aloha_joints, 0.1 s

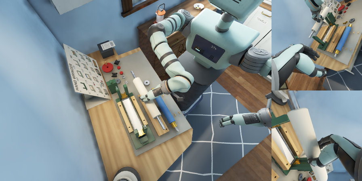R joints 118 23 -88 72 107 -129 121, 597 -28 268, 7 -49 -87, 95 -23 20, 37, tips 14 16 105, 18 66 105, 4 65 106. L joints 109 105 -79 113 139 -74 13, 451 313 315, 0 0 -100, -76 65 0, 41, tips 13 -12 105, 18 -66 106, 3 -65 105. Torso joints 213. Base. Camera 798 158 875, -27 -37 -89, -73 68 -6
[1.901, 1.839, -1.382, 1.979, 2.429, -1.295, 0.221, 0.50, 0.013, -0.012, 0.105, 0.018, -0.066, 0.106, 0.003, -0.065, 0.105, 2.060, 0.409, -1.531, 1.261, 1.871, -2.259, 2.114, 0.46, 0.014, 0.016, 0.105, 0.018, 0.066, 0.105, 0.004, 0.065, 0.106, 0.213, 0.000, 0.000, 0.000]

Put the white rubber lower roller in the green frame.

[1.901, 1.841, -1.382, 1.980, 2.430, -1.296, 0.220, 0.51, 0.013, -0.012, 0.105, 0.018, -0.066, 0.106, 0.003, -0.065, 0.105, 1.966, 0.392, -1.441, 1.095, 1.656, -2.173, 1.899, 0.27, 0.015, 0.050, 0.092, 0.017, 0.045, 0.100, 0.004, 0.052, 0.102, 0.213, 0.000, 0.000, 0.000]
